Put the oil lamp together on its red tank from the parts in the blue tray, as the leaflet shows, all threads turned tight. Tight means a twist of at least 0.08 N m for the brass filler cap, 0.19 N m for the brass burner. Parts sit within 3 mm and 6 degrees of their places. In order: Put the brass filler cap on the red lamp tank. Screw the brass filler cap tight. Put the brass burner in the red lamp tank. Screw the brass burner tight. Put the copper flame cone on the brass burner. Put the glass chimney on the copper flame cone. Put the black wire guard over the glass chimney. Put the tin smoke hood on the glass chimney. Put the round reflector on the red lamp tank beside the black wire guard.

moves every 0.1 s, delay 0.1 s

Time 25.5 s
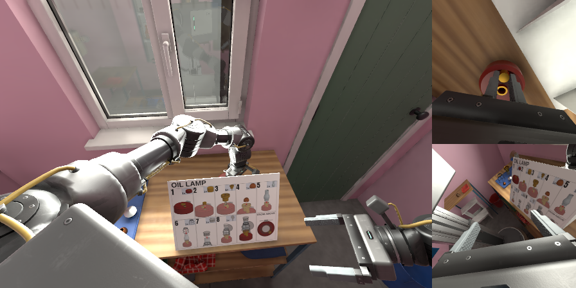C544 R555611282417553516533524591110e646592222 L526684372500600500430500428022e479584347

hold
L500501500
L500500500500499500510
hold
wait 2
L500499499500496500500
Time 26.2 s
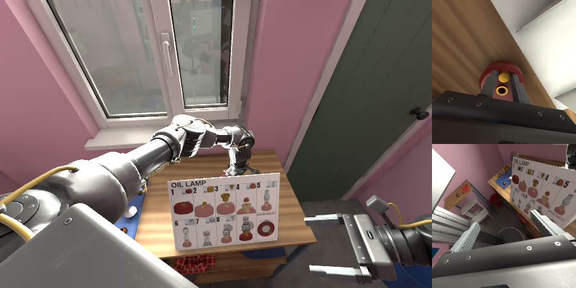C544 R555611282417553516533524591110e646592221 L526684372500600500430500428032e479584347

L500499499500478500500
L500500500500457500500
L500500501500446500500
L500500500500444500500
L500500500500444500500
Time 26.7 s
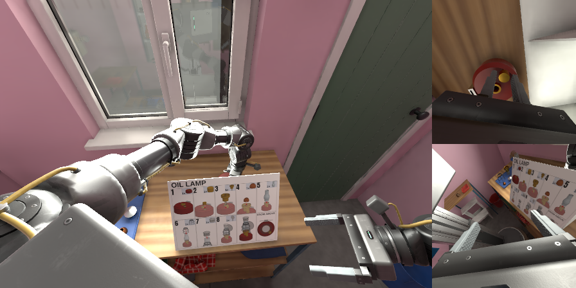C544 R555611282417553516533524591110e646592221 L526683372500600500474500403032e479587346

L500500500500443500500
L500500500500444500500
L500500500500444500500
L500500499500444500500
L500500500500444500500
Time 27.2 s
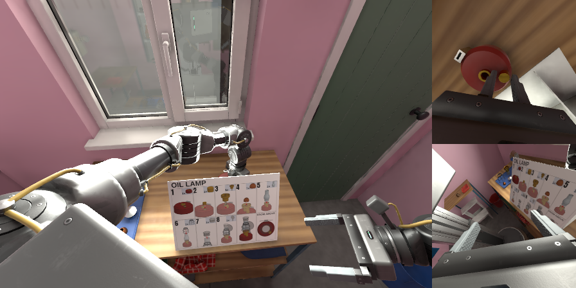C544 R555611282417553516533524591110e646592221 L526684372500600500569500427032e478592345

L499500500500444501500
L500500500500444500500
L500500499500444500500
L499500500500444500500
L500500500500443500500
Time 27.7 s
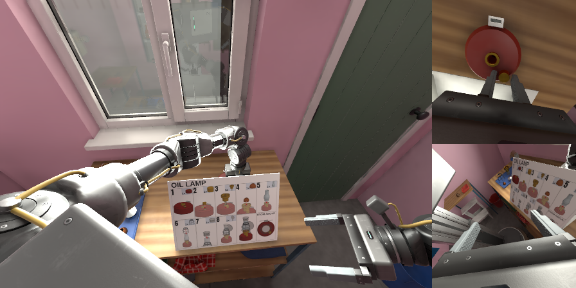C544 R555611282417553516533524591110e646592221 L526683372500600500595500530032e477597343

L500501500500444500500
L500500500500444501500
L500500500500444501500
L501499500500444500500
L500500499500443500500
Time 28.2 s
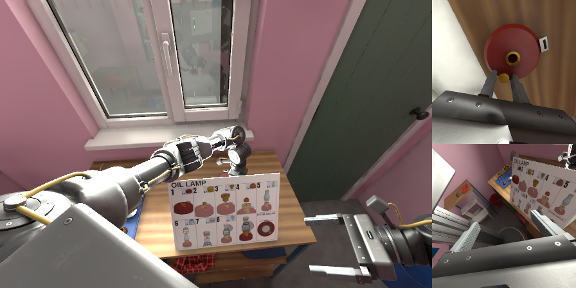C544 R555611282417553516533524591110e646592221 L526684372500600500536500593032e477600341

L499500499500443500500
L500500500501443500500
L500500500500443500500
L500500500500444500500
L500500500500444500500
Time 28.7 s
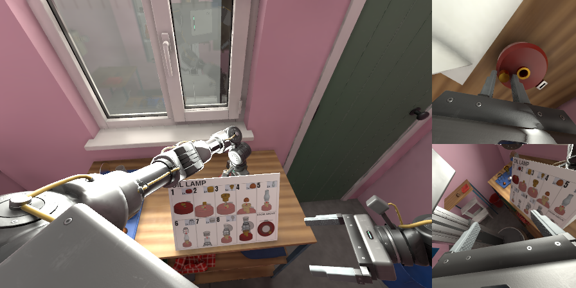C544 R555611282417553516533524591110e646592221 L526684372500600500438500579032e477604338

L500501500500447500500
L500500500500466500500
hold
L500500500500498500500
L500500500500500500469
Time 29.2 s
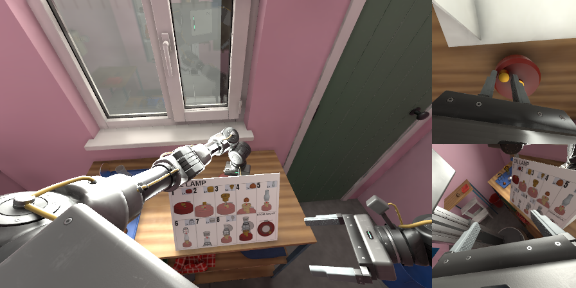C544 R555611282417553516533524591110e646592221 L526683372500600500402500520032e477606337

hold
hold
hold
hold
L500502500
L500503500500504500500
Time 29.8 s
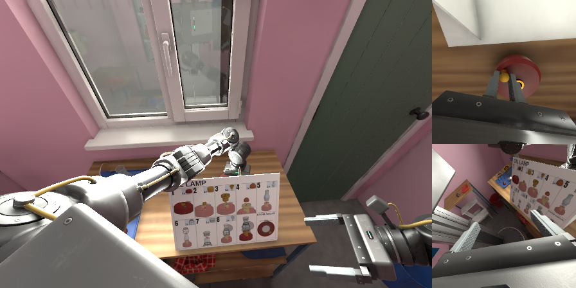C544 R555611282417553516533524591110e646592221 L526684372500600500402500520021e477606337

L500504500500523500500
L500504500500544500500
L500504500500555500500
L500504500500557500500
L499504500500557500500
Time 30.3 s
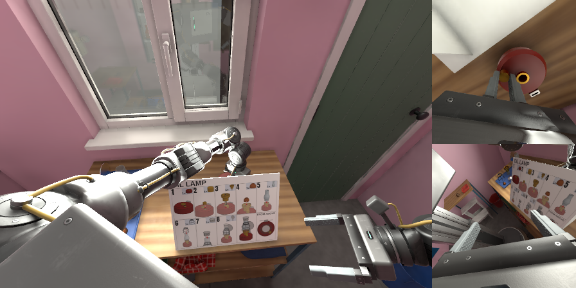C544 R555611283417553516533524591110e646592222 L526684372500600500431500572021e477604338

L499504500500559500500
L499504500500558500500
L499504500500558501500
L499504500500557501500
L499504500500558500500
